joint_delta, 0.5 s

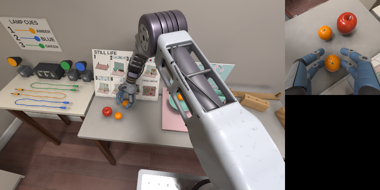R joints -27 69 75 30 57 -55, 670 360 32, -44 26 -86, 51 86 0, 40, tips 18 -28 147, 18 28 146, -18 29 147, -18 -29 147. Torso joints 556. Base. Camera 194 198 703, 64 7 -77, 10 -99 0

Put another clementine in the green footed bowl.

R500500500500500500480t500509498i500489498m500488498r500512498 B500500500
